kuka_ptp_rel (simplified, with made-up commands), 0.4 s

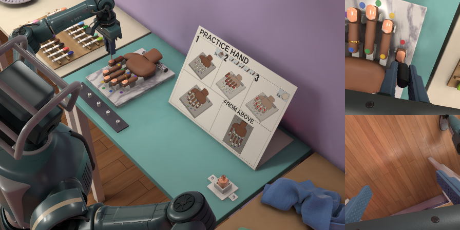R joints 117 28 68 109 65 90 38, 57 -590 950, 0 0 -100, 0 100 0, 110. L joints 92 83 -79 85 -91 104 -163, 398 543 888, -1 1 -100, -26 97 1, 18. Torso joints 246. Base. Camera 32 -912 2045, 27 65 -72, 91 -41 -3

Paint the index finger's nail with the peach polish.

R: PTP_REL {A1 0.06, A2 0.13, A3 0.01, A4 -0.08, A5 0.01, A6 -0.01, A7 -0.05}
L: PTP_REL {A1 0.39, A2 -0.92, A3 0.40, A4 -1.05, A5 -0.27, A6 0.71, A7 -0.17}
L: GRIP(7.8)
